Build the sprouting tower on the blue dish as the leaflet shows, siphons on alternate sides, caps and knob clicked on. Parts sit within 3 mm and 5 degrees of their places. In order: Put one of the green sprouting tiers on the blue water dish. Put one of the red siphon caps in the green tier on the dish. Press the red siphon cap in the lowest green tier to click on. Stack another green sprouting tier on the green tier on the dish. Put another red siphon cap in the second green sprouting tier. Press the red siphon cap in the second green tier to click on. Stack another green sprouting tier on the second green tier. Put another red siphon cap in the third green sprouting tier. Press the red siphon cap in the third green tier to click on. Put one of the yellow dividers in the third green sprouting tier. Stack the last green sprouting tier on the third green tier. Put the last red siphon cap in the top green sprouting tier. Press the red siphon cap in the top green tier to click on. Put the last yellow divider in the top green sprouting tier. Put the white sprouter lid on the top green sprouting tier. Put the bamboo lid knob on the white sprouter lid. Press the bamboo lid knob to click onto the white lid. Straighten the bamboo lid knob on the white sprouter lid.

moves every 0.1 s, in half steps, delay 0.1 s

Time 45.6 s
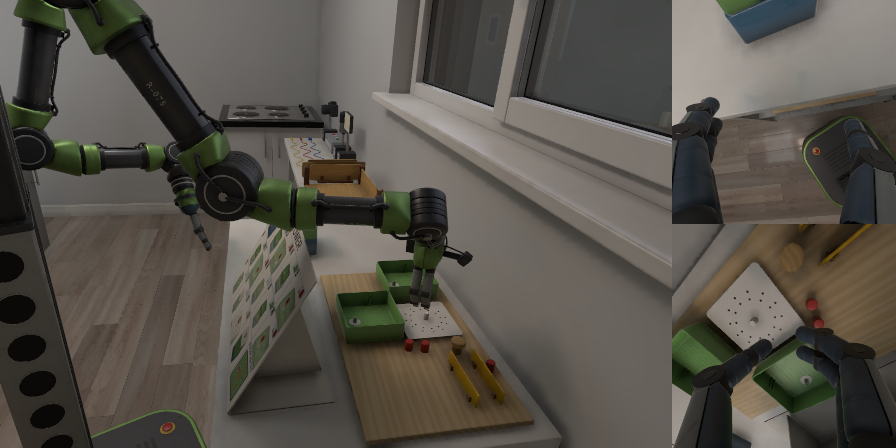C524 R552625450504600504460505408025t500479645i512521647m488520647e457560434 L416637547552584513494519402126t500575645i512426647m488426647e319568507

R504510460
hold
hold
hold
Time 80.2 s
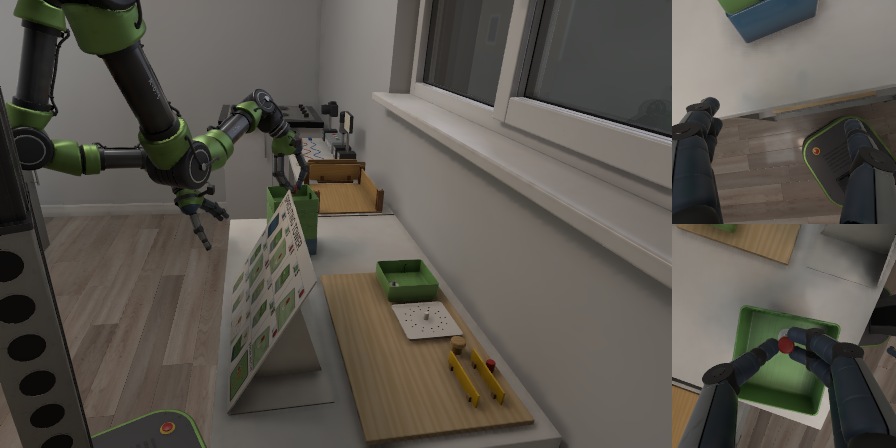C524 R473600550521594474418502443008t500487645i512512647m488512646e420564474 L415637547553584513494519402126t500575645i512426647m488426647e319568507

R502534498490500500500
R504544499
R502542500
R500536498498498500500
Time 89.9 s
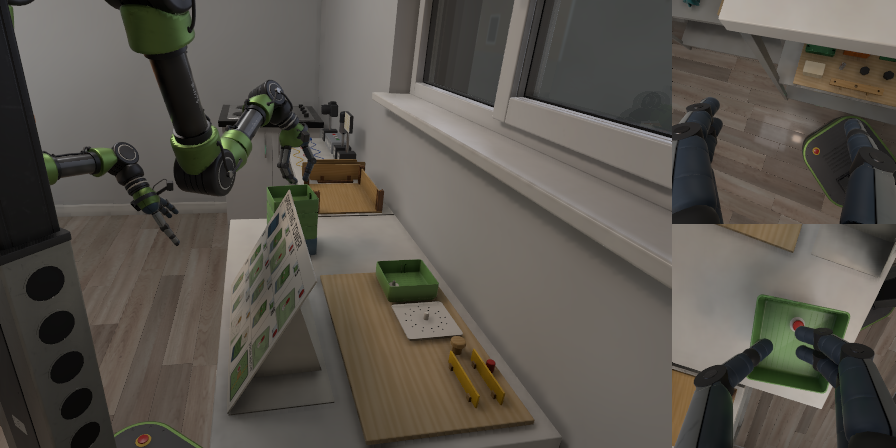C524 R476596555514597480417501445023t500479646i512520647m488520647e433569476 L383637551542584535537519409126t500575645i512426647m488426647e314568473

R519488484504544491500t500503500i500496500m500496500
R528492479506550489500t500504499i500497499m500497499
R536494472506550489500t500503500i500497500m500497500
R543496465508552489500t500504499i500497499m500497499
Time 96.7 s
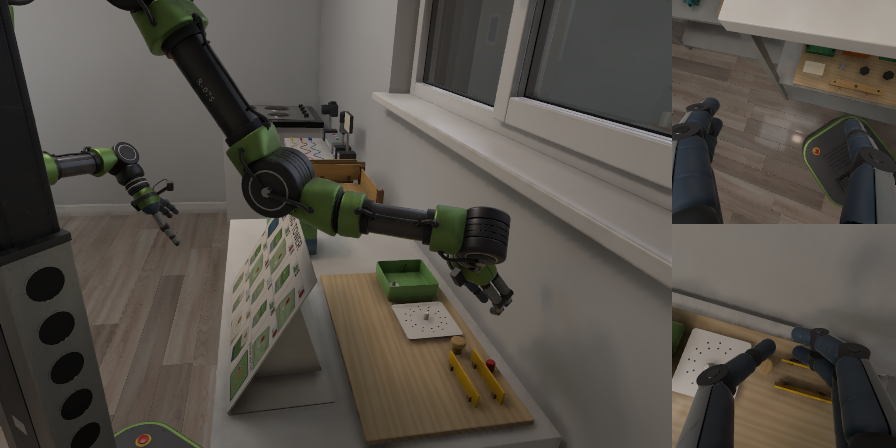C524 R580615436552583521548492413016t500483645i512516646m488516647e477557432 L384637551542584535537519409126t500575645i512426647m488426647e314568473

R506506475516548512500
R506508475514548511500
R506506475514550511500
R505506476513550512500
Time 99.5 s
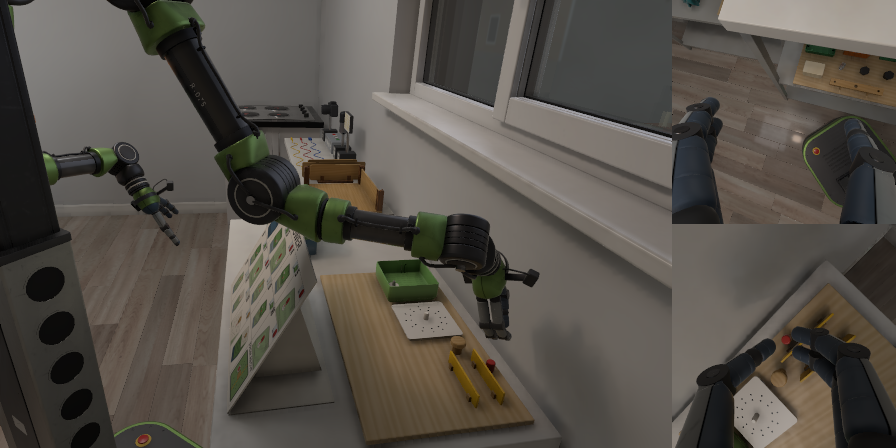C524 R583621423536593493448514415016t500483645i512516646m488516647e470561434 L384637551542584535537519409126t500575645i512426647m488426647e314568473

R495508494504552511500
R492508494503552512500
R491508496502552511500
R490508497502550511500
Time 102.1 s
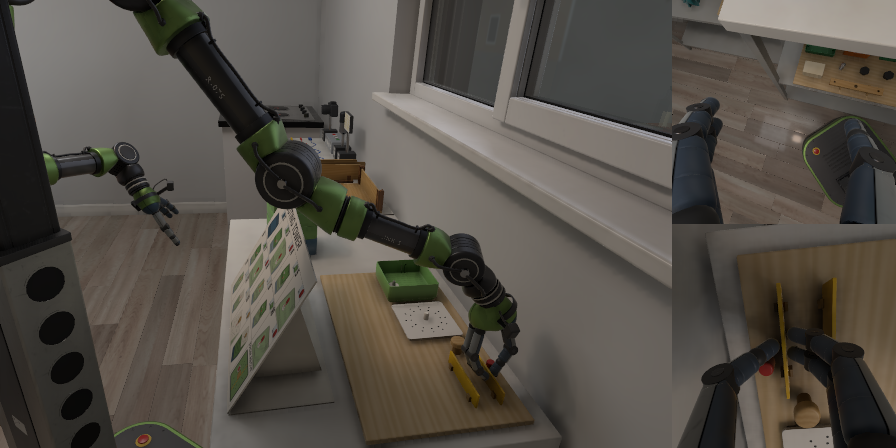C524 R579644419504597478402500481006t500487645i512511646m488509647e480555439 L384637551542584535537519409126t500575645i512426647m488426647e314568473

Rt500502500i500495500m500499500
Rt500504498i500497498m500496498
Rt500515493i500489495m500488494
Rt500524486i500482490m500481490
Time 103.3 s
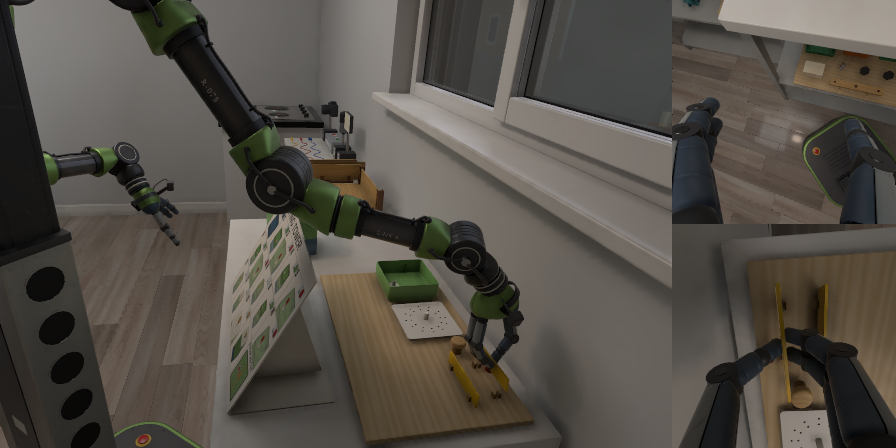C524 R579634420505598480403501477000t500492644i512507646m488506646e475559439 L384637551541584535537519409126t500575645i512426647m488426647e314568473

R449370552515456496500
R436384570515452496500
R425402584514450495500
R416422597512450494500
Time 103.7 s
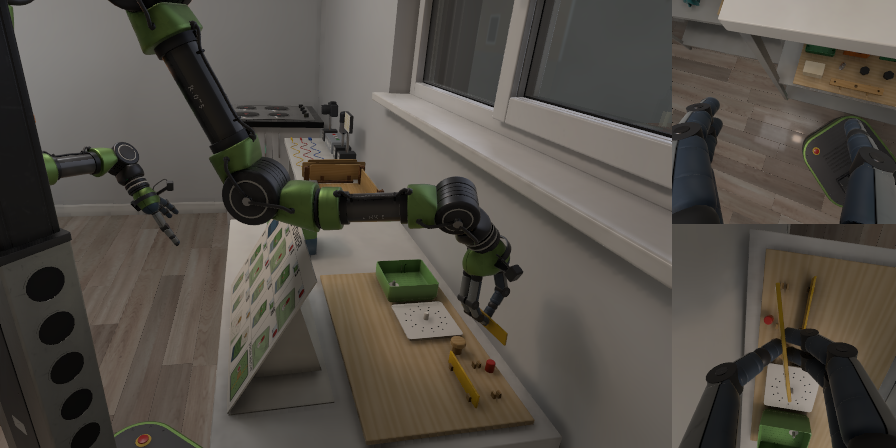C524 R572614427511599490410506456000t500492644i512507646m488506646e465565439 L384637551541584535537519409126t500575645i512426647m488426647e314568473

R409440607509450494500
R407454613508452493500
R404466616505454494500
R405474619502456494500
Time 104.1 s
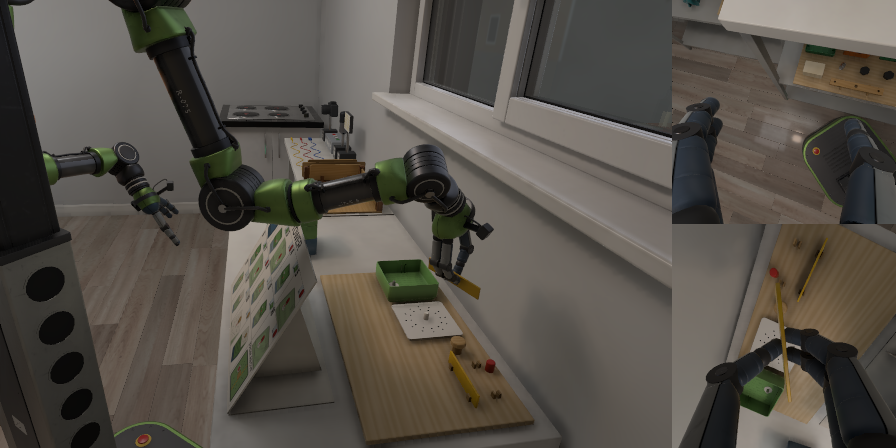C524 R559603443517599499425512434000t500492644i512507646m488506646e453569442 L384637551541584535537519409126t500575645i512426647m488426647e314568473

R404482620502456494500
R405486621499456494500
R407490623499458494500
R408492624496460495500
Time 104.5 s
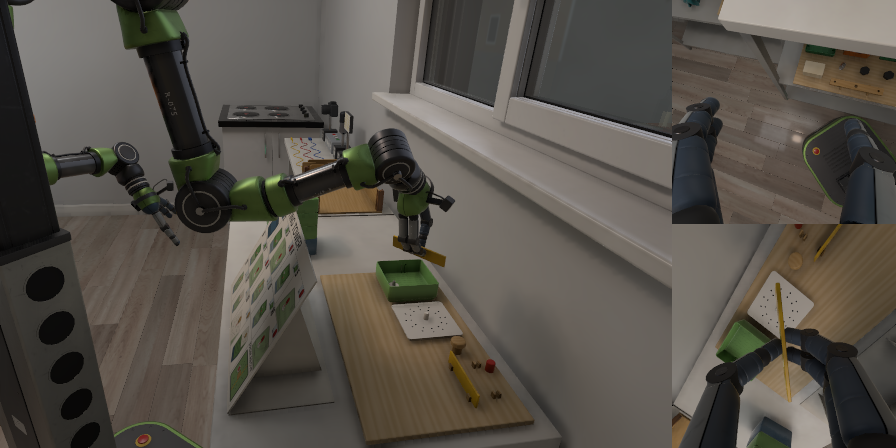C524 R545599462520598503444515419000t500492644i512507646m488506646e441573446 L384637551541584535537519409126t500575645i512426647m488426647e314568473

R408492624496462495500
R408494624495462494500
R410494622494464495500
R410494622494464495500t500522487i500479489
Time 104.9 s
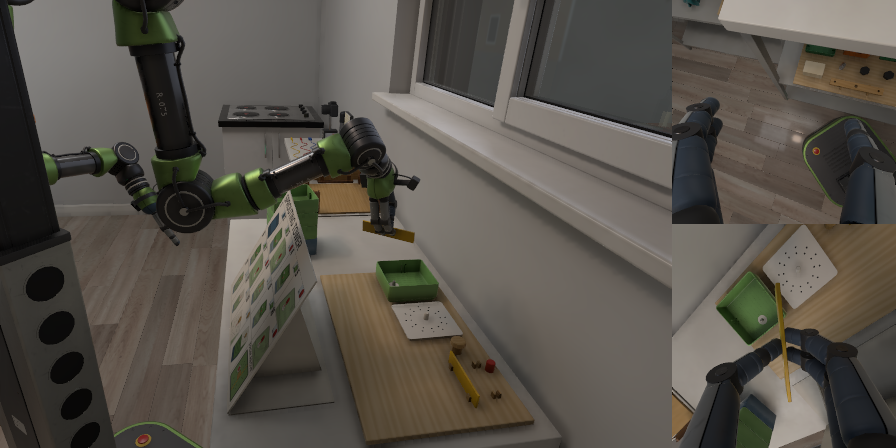C524 R531598482523597505463514408000t500492644i512507646m488506646e431574447 L384637551541584535537519409126t500575645i512426647m488426647e314568473

R411492623492466497500
R411492623492466497500
R411492623491468496500
R411490623490470497500
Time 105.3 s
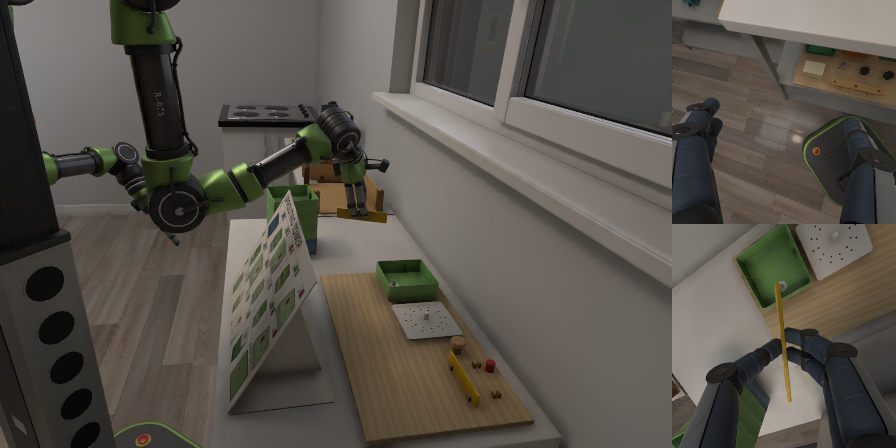C524 R517597502524597505482510402000t500492644i512507646m488506646e427574447 L383637551541584535537519409126t500575645i512426647m488426647e314568473

R411490623490470497500
R411488623490470500500
R410490622490470500500
R408488621490472500500
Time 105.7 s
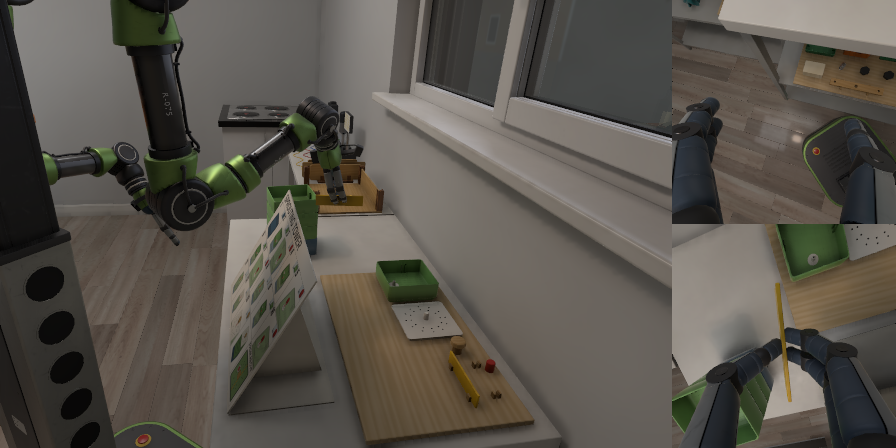C524 R503596521526597503498503400000t500492644i512507646m488506646e428574449 L383637551541584535537519409126t500575645i512426647m488426647e314568473

R406490620488472499500
R405492619487472500500
R401496613487472500500
R400500608487472500500
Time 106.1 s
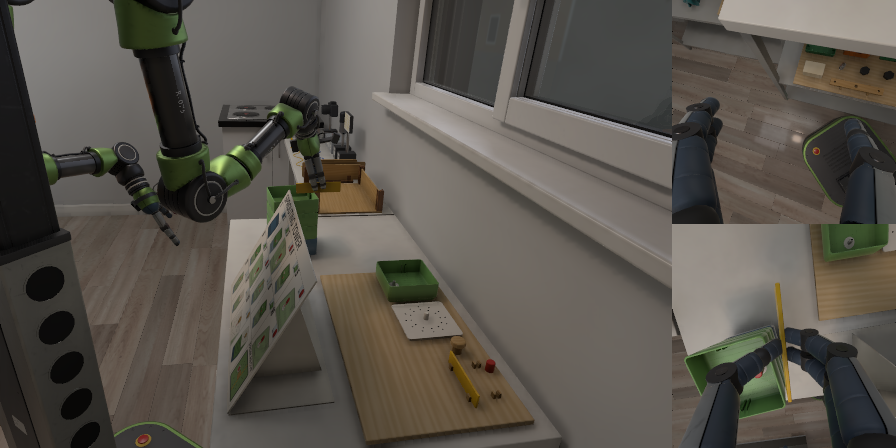C524 R489594541526597500514496401000t500492644i512507646m488506646e432573457 L384637551541584535537519409126t500575645i512426647m488426647e314568473

R407506593489476502500
R421508573492480501500
R442508549493486502500
R467504525
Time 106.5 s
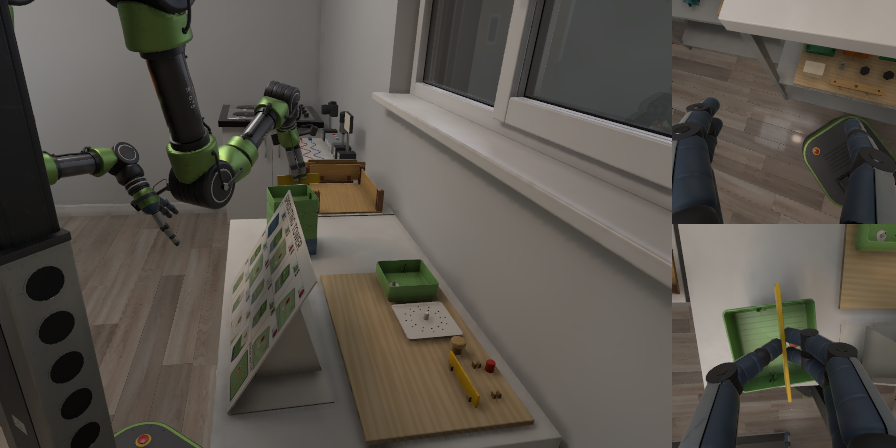C524 R474595557526597497527489404000t500492644i512507646m488506646e434571467 L383637551542584535537519409126t500575645i512426647m488426647e314568473

hold
hold
hold
hold
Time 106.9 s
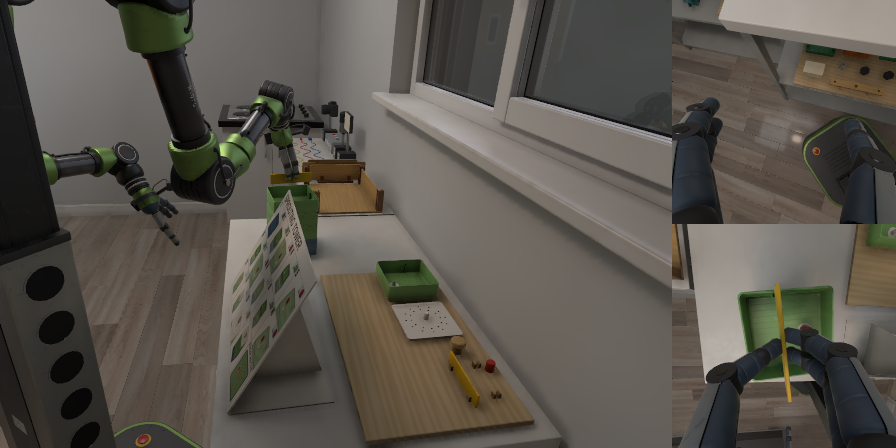C524 R470596560525597496531488406000t500492644i512507646m488506646e433570470 L383637551542584535537519409126t500575645i512426647m488426647e314568473

hold
R500500497
hold
R501500496
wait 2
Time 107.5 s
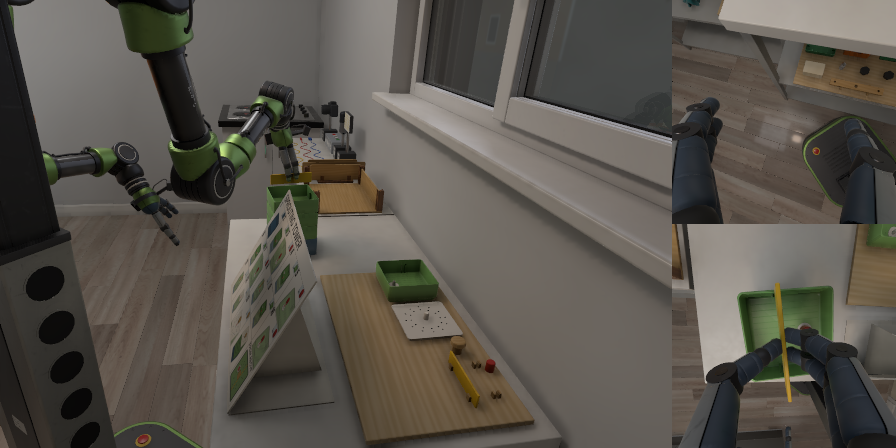C524 R470596560525597496531488406000t500492644i512507646m488506646e433570470 L383637551542584535537519409126t500575645i512426647m488426647e314568473

Rt500522488i500479488m500477487
hold
R498500499
R500510500498502503500
R499520502496504509500
R499524502
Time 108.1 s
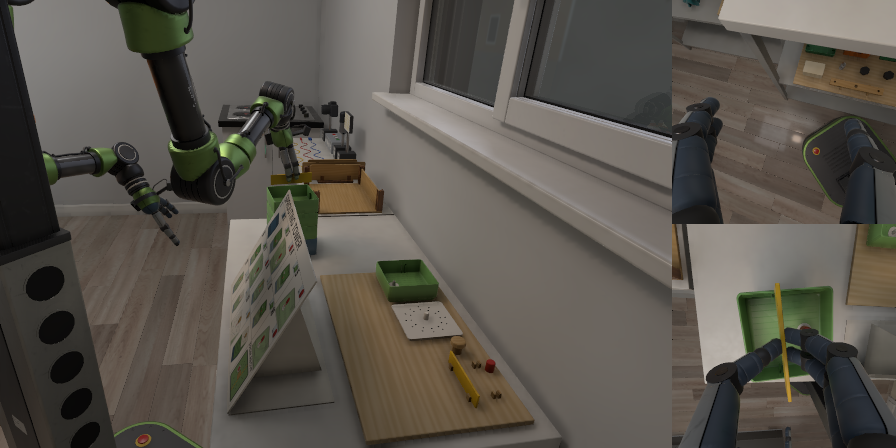C524 R470596560525597496531488406000t500492644i512507646m488506646e434570470 L383637551542584535537519409126t500575645i512426647m488426647e314568473

R499522502497502508500
R498518499
R500514497
R500510497
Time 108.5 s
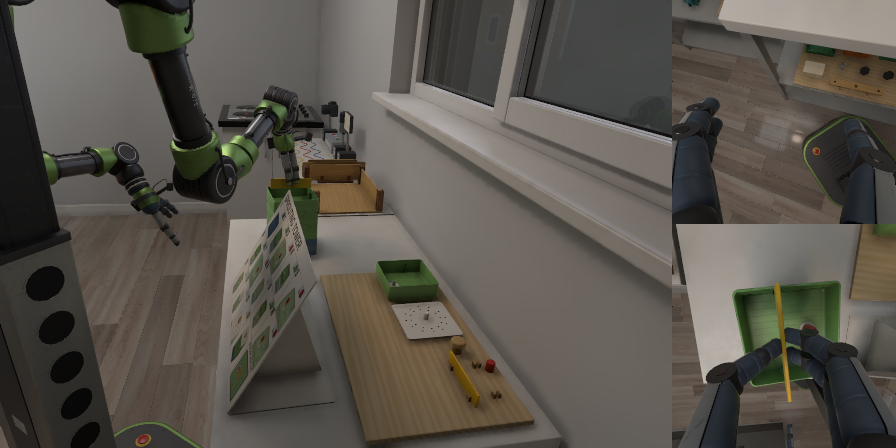C524 R470600561520598493530487405000t500492644i512507646m488506646e434570471 L383637551542584535537519409126t500575645i512426647m488426647e314568473

R500508497
R501506498
R501506498501500498500
R500508497502500494500
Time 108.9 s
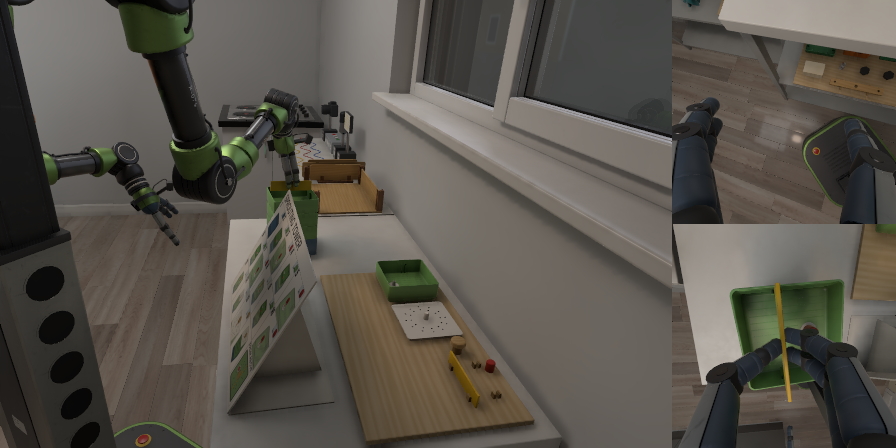C524 R470602560520598493530487405000t500492644i512507646m488506646e434570470 L383637551542584535537519409126t500575645i512426647m488426647e314568473

R497512498503500490500
R497516498504500488500
R497520498503500490500
R497528498
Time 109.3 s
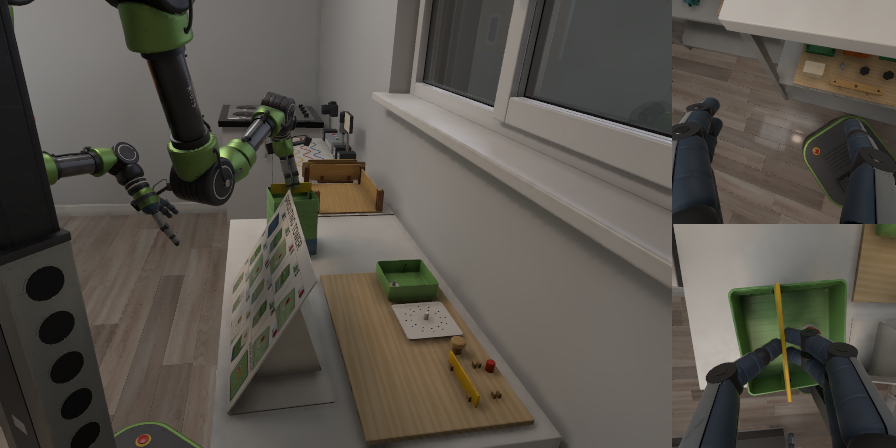C524 R470604560524597494529487405000t500492644i512507646m488506646e433571469 L383637551542584535537519409126t500575645i512426647m488426647e314568473

R497532498
R498536499501500498500
R498532499
R498522499
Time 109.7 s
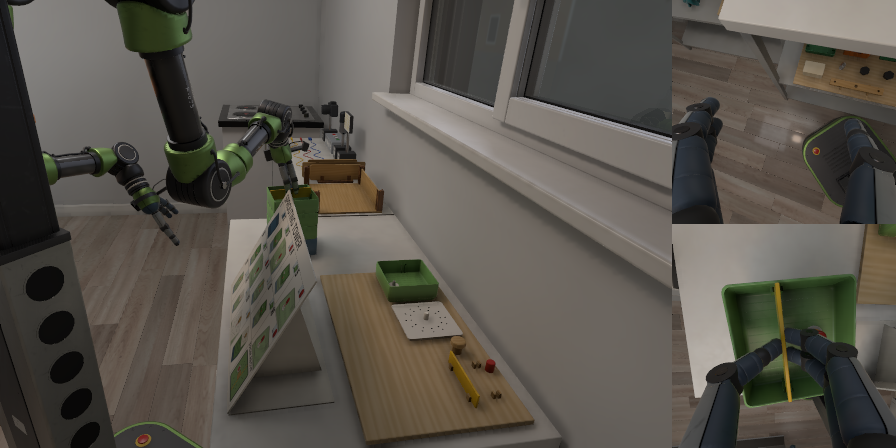C524 R470609560527596495529487405000t500492644i512507646m488506646e432571467 L383637551542584535537519409126t500575645i512426647m488426647e314568473

hold
hold
Rt500521489
R500500497
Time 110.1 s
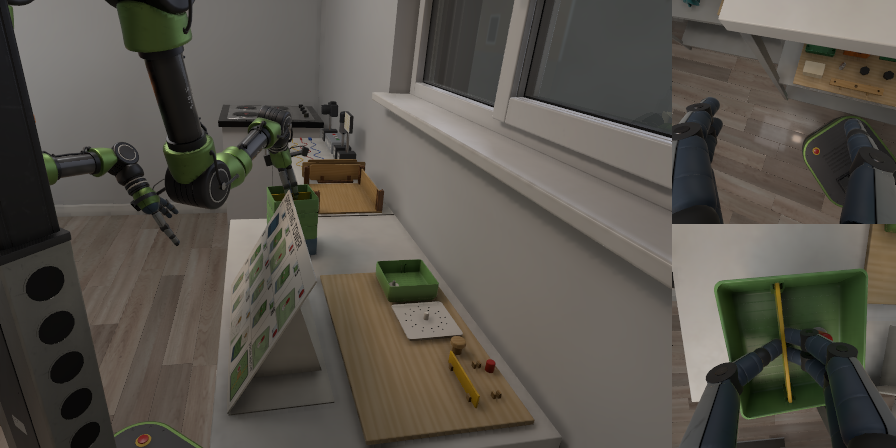C524 R470612560527596495529487405000t500492644i512507646m488506646e432571466 L383637551542584535537519409126t500575645i512426647m488426647e314568473

hold
Rt500511495i500489495m500488494
Rt500501500i500499500m500500501
Rt500499500i500501500m500501500
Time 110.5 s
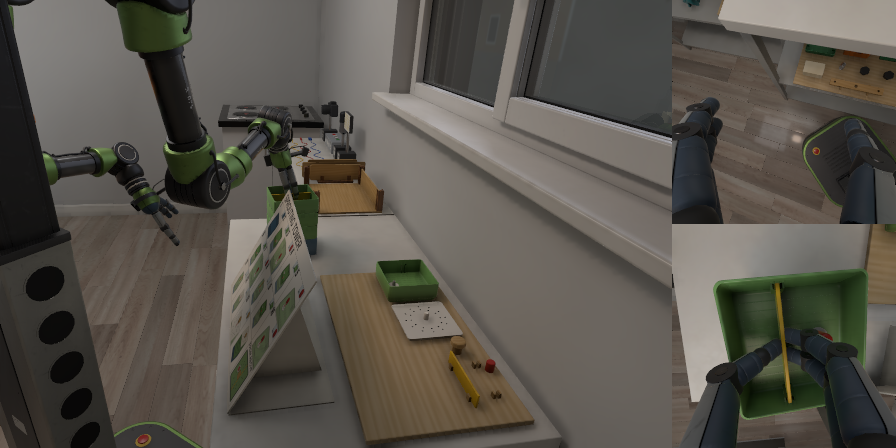C524 R470612560527596495529487405000t500492644i512507646m488506646e432571466 L383637551542584535537519409126t500575645i512426647m488426647e314568473

Rt500498500i500503500m500503500
Rt500497499i500503499m500503499
Rt500493500i500507500m500508500
Rt500492501i500507500m500508500
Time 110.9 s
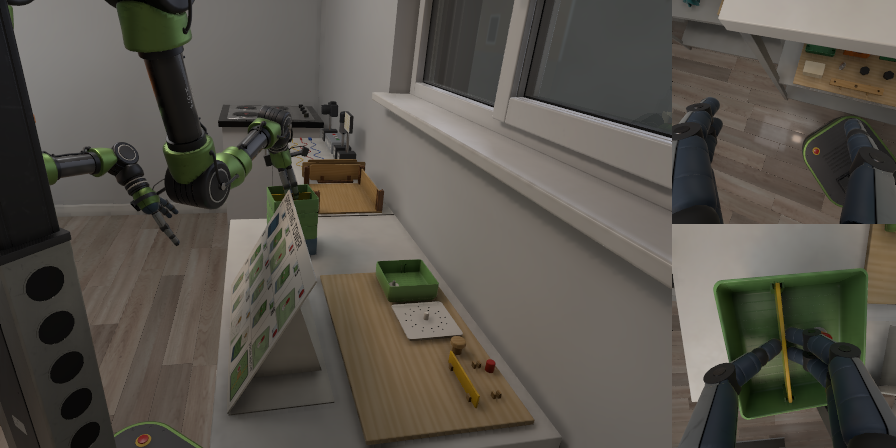C524 R470612560527596495529487405003t500489644i512510646m488509646e432571466 L383637551542584535537519409126t500575645i512426647m488426647e314568473

Rt500495501
Rm500503500
hold
R498486499
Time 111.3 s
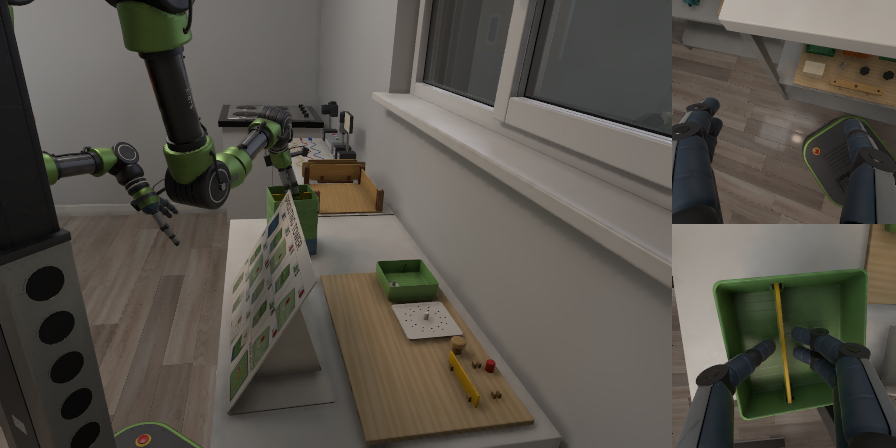C524 R470612560527596495529487405017t500482645i512516646m488517646e432572466 L383637551542584535537519409126t500575645i512426647m488426647e314568473

R498462499
R504440495507500500500
R513432490516502502500
R536438475526502505500t500501500i500499500m500499500
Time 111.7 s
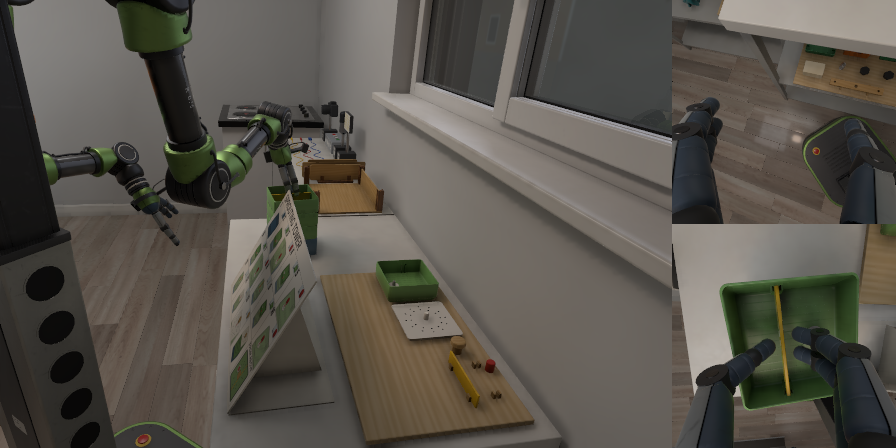C524 R470607560527596496529488405017t500482645i512517646m488517646e432571467 L383637551542584535537519409126t500575645i512426647m488426647e314568473

R568448456537504507500t500504499i500497499m500496499
R599460437538504509500t500501500i500499500m500499500
R617472422534504511500t500499501i500501501
R625482416527504510500m500502501
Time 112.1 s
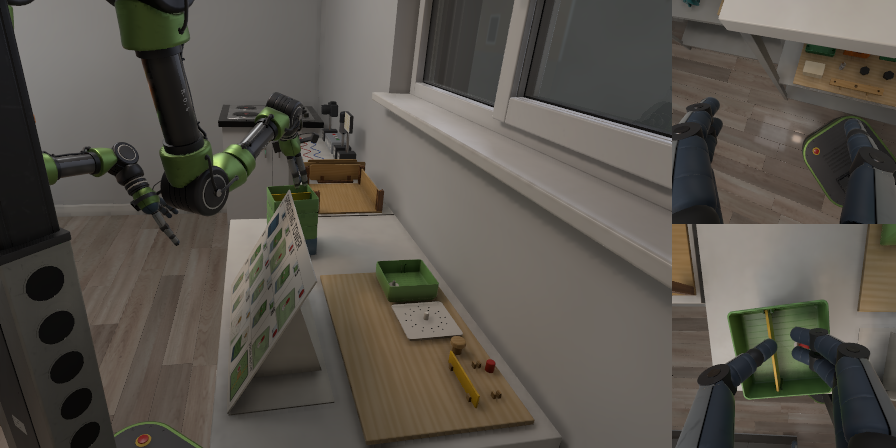C524 R478599556524596512527505404013t500484645i512515646m488515646e432573459 L383637551542584535537519409126t500575645i512426647m488426647e314568473

R627494412519504511500
R625502408512504511500m500501500
R622510406504502511500
R619514404500502510500
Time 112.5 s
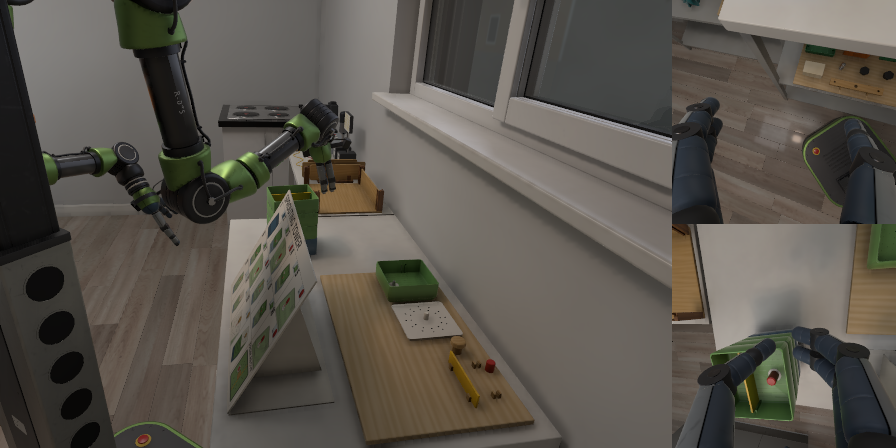C524 R498597542518596524525519405017t500483646i512517647m488516647e434573455 L384637551542584535537519409126t500575645i512426647m488426647e314568473

R617520402496502509500
R614526400493502510500
R612530399490502510500
R609536396487502510500
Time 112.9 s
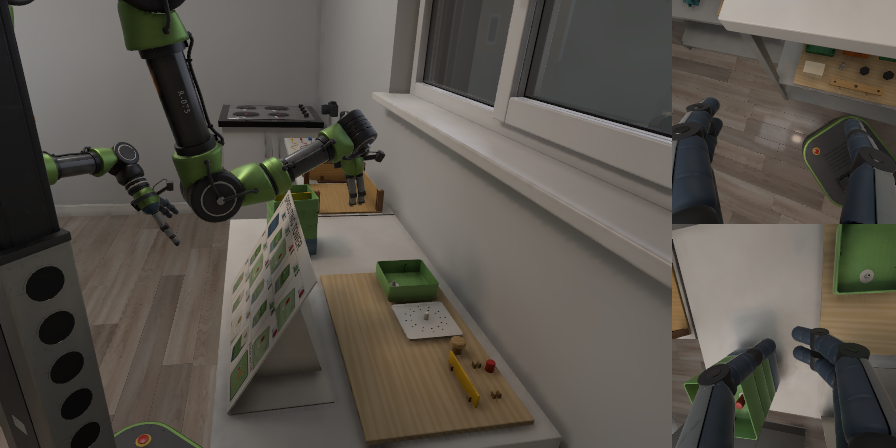C524 R517600527512597523522520405017t500483646i512517647m488516646e442572456 L383637551542584535537519409126t500575645i512426647m488426647e314568473

R605540396486502509500
R598546394484502508500
R592550392481502509500
R586556390481502509500
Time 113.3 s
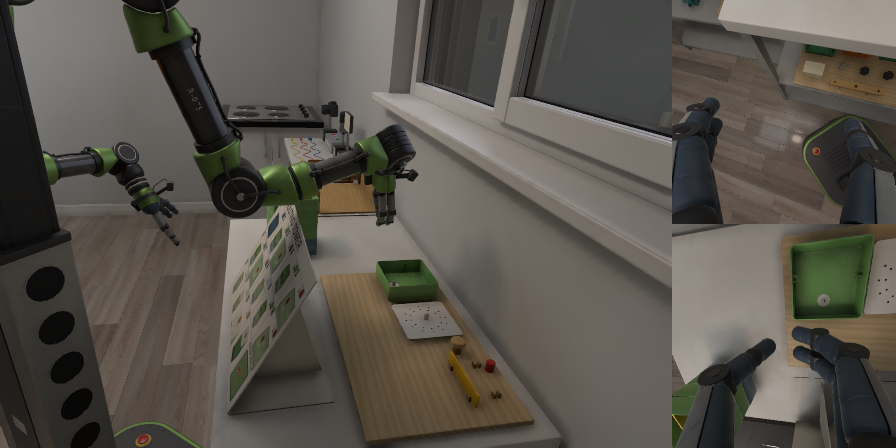C524 R535607511507598516521515403017t500483646i512517647m488517646e454569456 L384637551542584535537519409126t500575645i512426647m488426647e314568473

R581562391481502509500
R567564396482502507500
R551558411482502507500
R532544434485502504500
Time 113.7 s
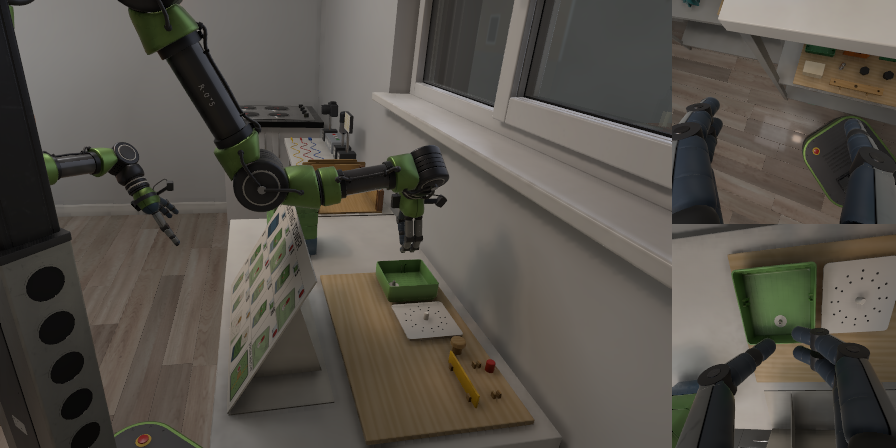C524 R548617494502600507519506402017t500483646i512517647m488517646e466564455 L384637551542584535537519409126t500575645i512426647m488426647e314568473

R514526461
hold
hold
hold
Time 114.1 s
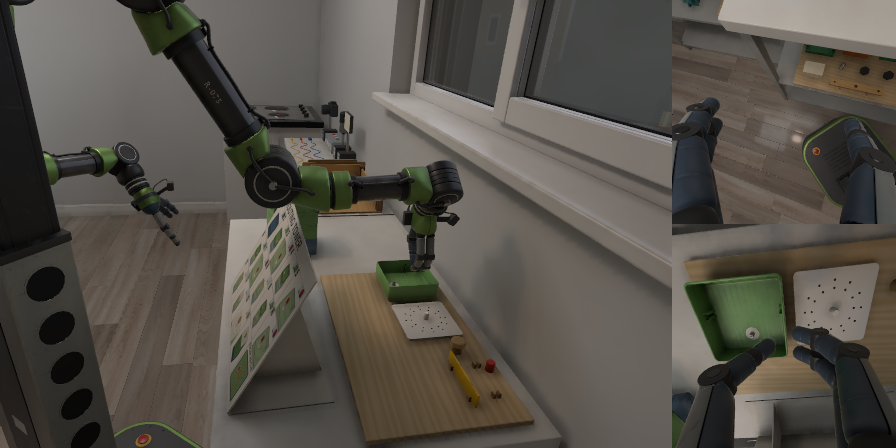C524 R552623485500600500518500402017t500483646i512517647m488517646e470562453 L384637551541584535537519409126t500575645i512426647m488426647e314568473

hold
hold
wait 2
R496496502
hold
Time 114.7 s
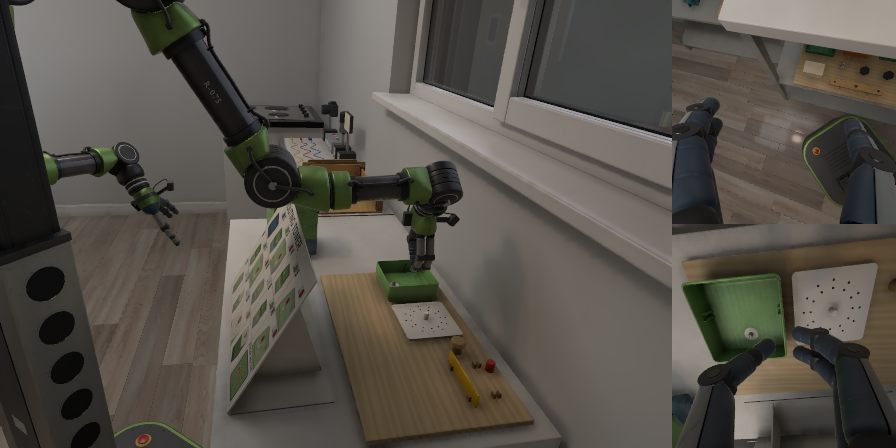C524 R552623485500600500518500402017t500483646i512517647m488517646e470562453 L384637551541584535537519409126t500575645i512426647m488426647e314568473

hold
hold
hold
R498524499
R500550497
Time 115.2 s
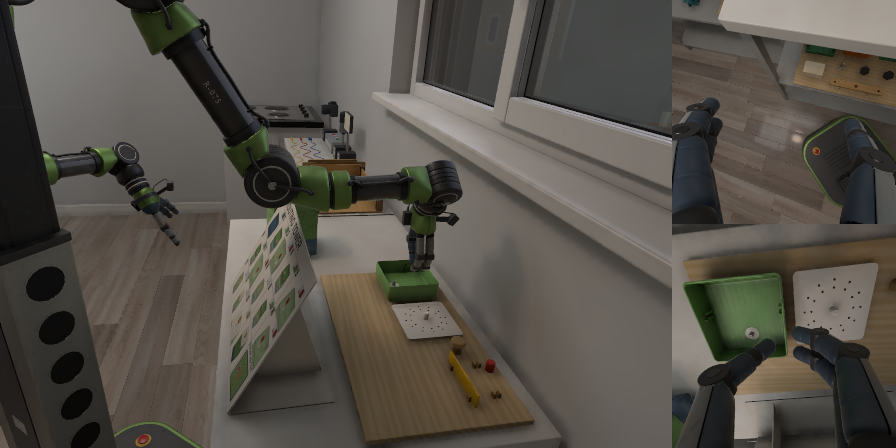C524 R552623485500600500518500402017t500483646i512517647m488517646e470562454 L384637551541584535537519409126t500575645i512426647m488426647e314568473

R500572497
R501578498t500505500i500495500m500496500
R500572500t500506500i500494500m500495500
R497562500t500506500i500494500
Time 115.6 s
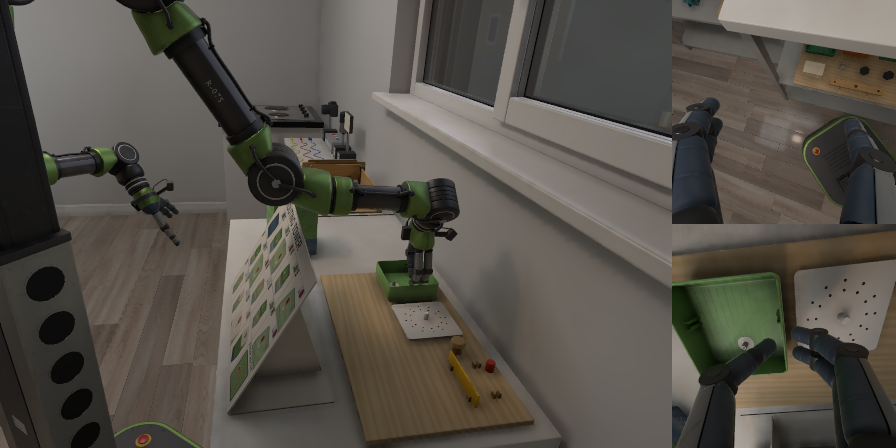C524 R553634485500600500518500402013t500485646i512515647m488515647e472561454 L384637551542584535537519409126t500575645i512426647m488426647e314568473

R496540499t500506500i500494500m500495500
Rt500506500i500494500m500495500
Rt500506499i500494499m500495500
Rt500500499i500498499m500495500
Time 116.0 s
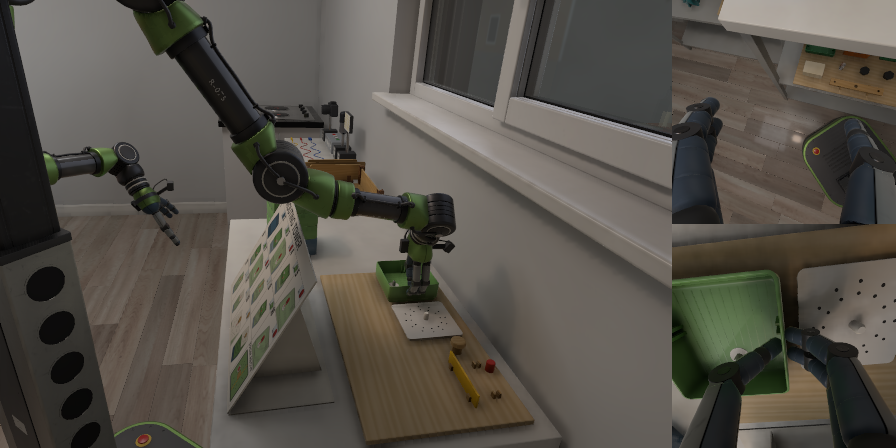C524 R553640485500600500518500402001t500491646i512509648m488509647e474560454 L384637551542584535537519409126t500575645i512426647m488426647e314568473

Rt500503499i500497499m500499500
Rt500513494i500490495m500492496
Rt500523488i500482492m500485492
Rt500528483i500477488m500479489
R497484500
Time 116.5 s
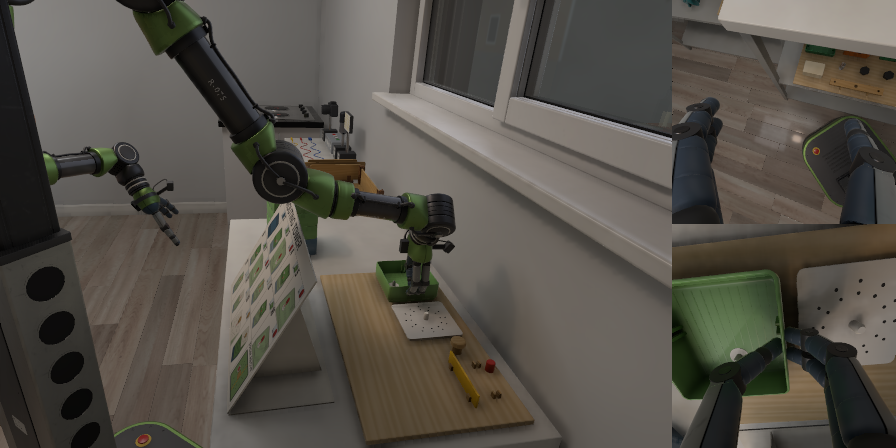C524 R553640485500600500518500402000t500493645i512507647m488508646e474560454 L384637551541584535537519409126t500575645i512426647m488426647e314568473

R497460500m500480489
R486442519501494498500
R468436551503484500500
R449440586503472500500
